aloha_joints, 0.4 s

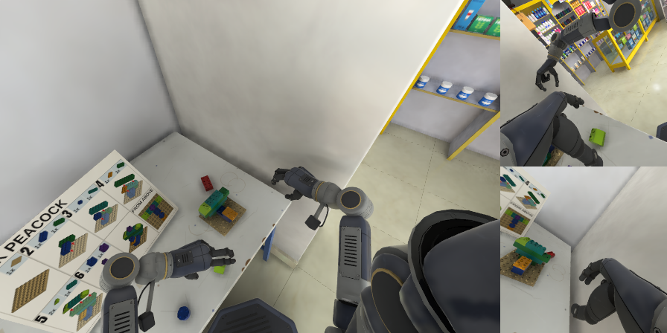R joints 10 -8 18 114 55 -68 -58, 436 -223 146, 40 21 -89, 79 41 45, 46, tips 15 16 124, 23 77 126, 6 77 125, -10 40 66, -21 39 59. L joints 11 -16 -7 110 55 -92 -86, 278 39 77, 3 -34 -94, -8 94 -34, 96, tips 15 12 123, 23 -106 124, 6 -106 125, -10 -40 66, -21 -39 59. Torso joints 654. Base. Head -15 50. Camera 103 -22 711, 62 -17 -77, -27 -96 0
[0.191, -0.277, -0.118, 1.918, 0.962, -1.600, -1.506, 1.00, 0.015, 0.012, 0.123, 0.023, -0.106, 0.124, 0.006, -0.106, 0.125, -0.010, -0.040, 0.066, -0.021, -0.039, 0.059, 0.182, -0.147, 0.320, 1.982, 0.966, -1.187, -1.020, 0.48, 0.015, 0.016, 0.124, 0.023, 0.077, 0.126, 0.006, 0.077, 0.125, -0.010, 0.040, 0.066, -0.021, 0.039, 0.059, 0.654, 0.000, 0.000, 0.000, -0.270, 0.879]

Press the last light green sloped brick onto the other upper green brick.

[0.192, -0.273, -0.118, 1.915, 0.962, -1.600, -1.505, 1.00, 0.016, 0.012, 0.123, 0.023, -0.105, 0.125, 0.006, -0.105, 0.126, -0.010, -0.040, 0.065, -0.021, -0.039, 0.059, 0.180, -0.144, 0.319, 1.978, 0.962, -1.186, -1.019, 0.48, 0.016, 0.016, 0.124, 0.023, 0.077, 0.126, 0.006, 0.077, 0.125, -0.010, 0.040, 0.066, -0.021, 0.039, 0.059, 0.654, -0.041, 0.009, -0.136, -0.268, 0.879]
